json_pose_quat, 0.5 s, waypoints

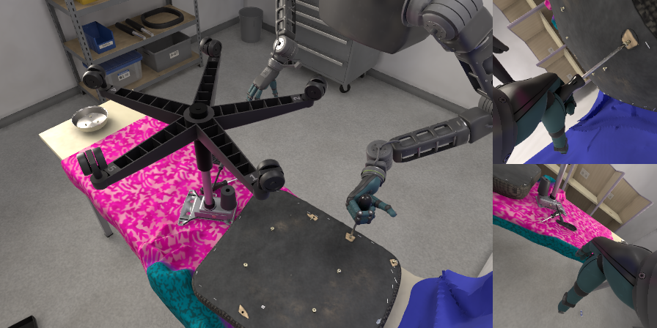R 161 -281 136, 0 0 -100, 100 0 0, 96, tips 15 -12 123, 21 106 124, 4 106 125, -13 107 122. L 356 412 225, 40 91 -12, -89 41 17, 22, tips -23 5 113, 20 -31 85, 5 -33 83, -9 -31 78. Base. Camera 940 666 1023, -41 -57 -71, -81 59 0
{"right": {"position": [0.161, -0.281, 0.136], "rotation": [0.001, 0.708, 0.706, 0.001], "gripper": 0.096, "thumb": [0.015, -0.012, 0.123], "index": [0.021, 0.106, 0.124], "middle": [0.004, 0.106, 0.125], "ring": [-0.013, 0.107, 0.122]}, "left": {"position": [0.356, 0.412, 0.225], "rotation": [0.520, -0.354, 0.661, 0.409], "gripper": 0.022, "thumb": [-0.023, 0.005, 0.113], "index": [0.020, -0.031, 0.085], "middle": [0.005, -0.033, 0.083], "ring": [-0.009, -0.031, 0.078]}, "base": [0.000, 0.000, 0.000]}

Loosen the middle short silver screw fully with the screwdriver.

{"right": {"position": [0.162, -0.282, 0.136], "rotation": [0.002, 0.708, 0.706, 0.000]}, "left": {"position": [0.387, 0.382, 0.228], "rotation": [0.595, -0.101, 0.767, 0.215], "thumb": [-0.024, 0.006, 0.113], "middle": [0.005, -0.033, 0.082]}}
